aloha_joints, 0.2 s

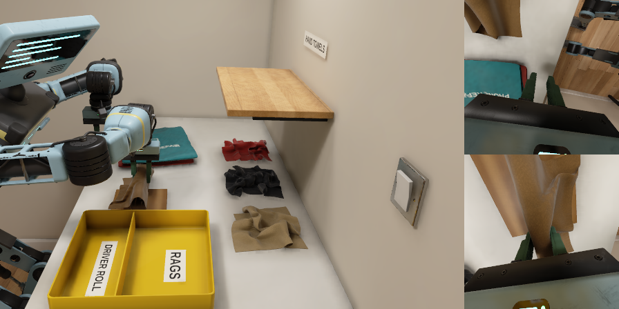R joints 133 13 -90 92 98 -91 -11, 500 -2 53, -1 1 -100, -100 0 1, 31. L joints 139 44 -82 133 110 -96 1, 361 159 107, 0 1 -100, -100 0 0, 22. Torso joints 273. Base. Camera 627 -1196 661, 12 91 -40, 99 -10 5
[2.429, 0.772, -1.435, 2.324, 1.913, -1.677, 0.009, 0.20, 2.318, 0.233, -1.578, 1.612, 1.707, -1.580, -0.192, 0.28, 0.273, 0.000, 0.000, 0.000]

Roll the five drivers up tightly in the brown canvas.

[2.429, 0.772, -1.435, 2.324, 1.912, -1.678, 0.009, 0.20, 2.332, 0.240, -1.565, 1.615, 1.721, -1.596, -0.193, 0.28, 0.273, 0.000, 0.000, 0.000]
